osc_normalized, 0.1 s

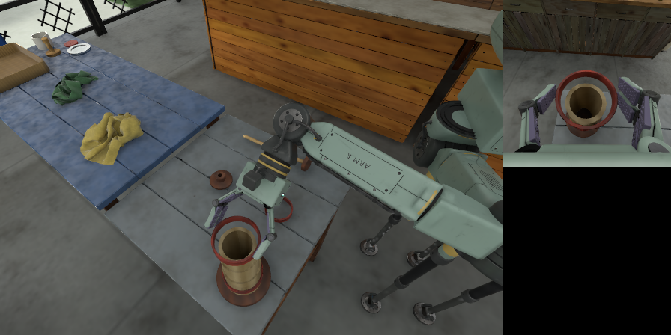R 682 370 265, 32 72 -62, 93 -36 5, 98. Base. Camera 583 559 736, 18 -61 -77, -97 -25 -4

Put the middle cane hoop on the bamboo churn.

[0.005, -0.002, -0.056, 0.000, 0.000, 0.000, -0.52, 0.000, 0.000, 0.000]
